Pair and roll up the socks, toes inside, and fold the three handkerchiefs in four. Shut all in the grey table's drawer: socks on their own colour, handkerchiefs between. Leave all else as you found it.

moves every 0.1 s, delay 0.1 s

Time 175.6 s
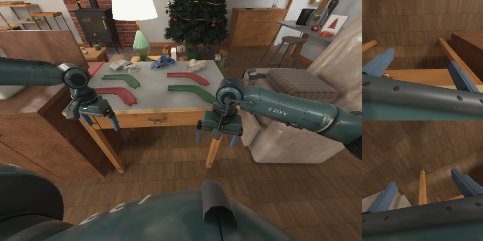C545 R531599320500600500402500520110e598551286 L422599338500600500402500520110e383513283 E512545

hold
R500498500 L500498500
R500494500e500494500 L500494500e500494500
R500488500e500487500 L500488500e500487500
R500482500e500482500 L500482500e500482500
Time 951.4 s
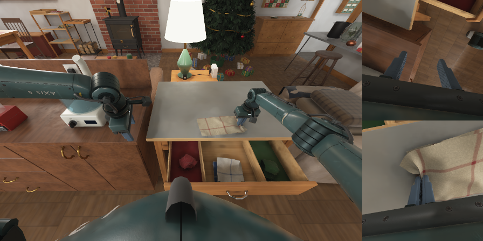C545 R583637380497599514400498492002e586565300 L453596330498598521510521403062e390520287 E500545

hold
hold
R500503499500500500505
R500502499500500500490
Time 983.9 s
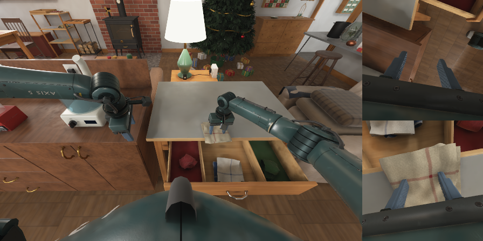C545 R548637365499600504400499495060e585571298 L453596330498598521510521403062e390520287 E500545

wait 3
R501497499
R501491499
R500492500
hold
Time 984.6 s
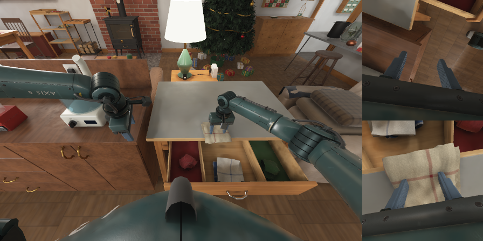C545 R548635364500600504400500495060e586570298 L453596330498598521510521403062e390520287 E500545

hold
R500500500
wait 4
R500493499500500500480
R500487499
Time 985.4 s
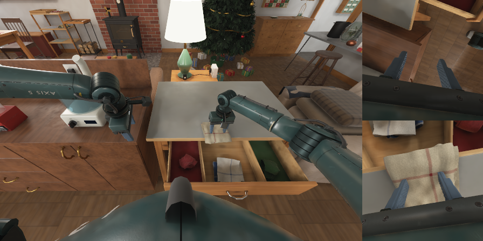C545 R548635364500600504400500495060e586570298 L453596330498598521510521403062e390520287 E500545

R500485498
R500486497
R501489497500499500500
R500493496501498499500
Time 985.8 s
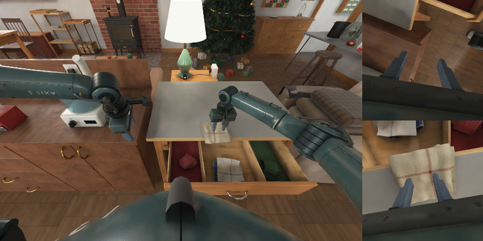C545 R548629363500600504400500495040e588568298 L453596330498598521510521403062e390520287 E500545

R500496495503496497500
R500496494504495496500
R500496493505494495500
R500496492506492494500
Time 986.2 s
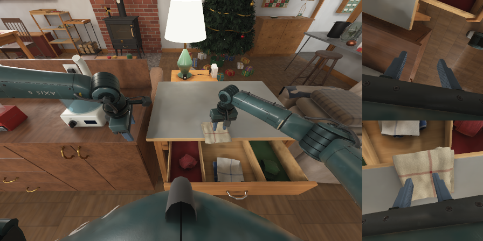C545 R548626361504600509401505488040e592567296 L453596330498598521510521403062e390520287 E500545

R501496492507490493500
R501496492508490493500e511495496
R501497491508489492500
R500497491509488491500
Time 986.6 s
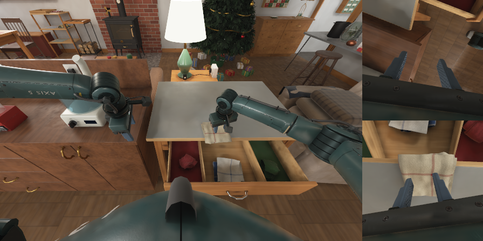C545 R548624357512597519404516477040e596566294 L453596330498598521510521403062e390520287 E500545

R500498491509488491500
R500498491509488491500
R500498491509488491500
R500498491510488491500
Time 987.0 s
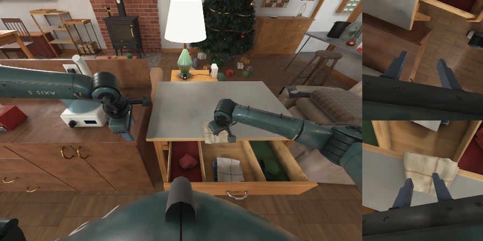C545 R548623353520590538414535462040e600565292 L453596330498598521510521403062e390520287 E500545

R501499491509488491500
R500499492509488491500
R500499493509489491500
R500500493508490492500
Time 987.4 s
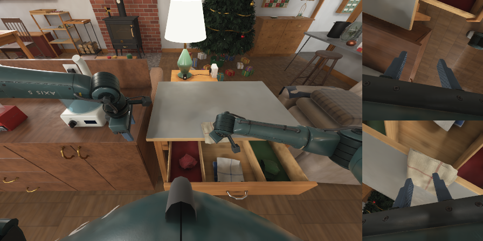C545 R548622350524582552426550455040e603565290 L453596330498598521510521403062e390520287 E500545

R500501494507490493500
R500501494507490493500
R501502494508491493500
R500503494508490492500
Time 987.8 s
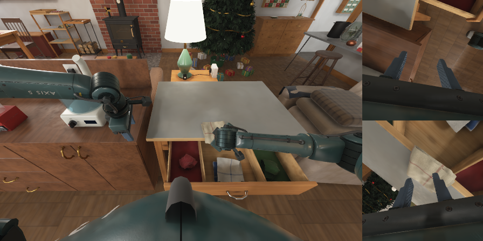C545 R549623347524572565440563452040e605566288 L453596330498598521510521403062e390520287 E500545

R500504494508490492500
R500504494508490492500e503500497
R500505494508490493500
R499505495508490493500
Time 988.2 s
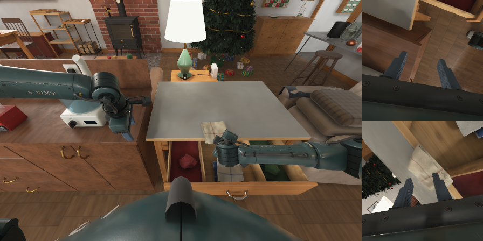C545 R549624344521561577455576452040e606567286 L453596330498598521510521403062e390520287 E500545

R500507495507490492500
R500507495507490493500
R500506496507491493500
R500506496507491493500
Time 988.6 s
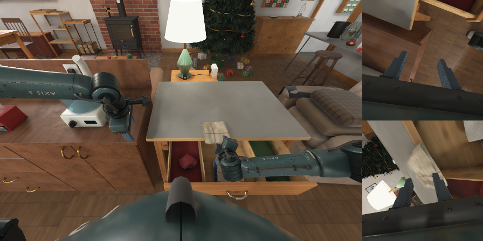C545 R549627342515549586471585456040e608569284 L453596330498598521510521403062e390520287 E500545

R500506497506492494500
R501506497506493495500
R500506498505494495500
R500506499504494495500
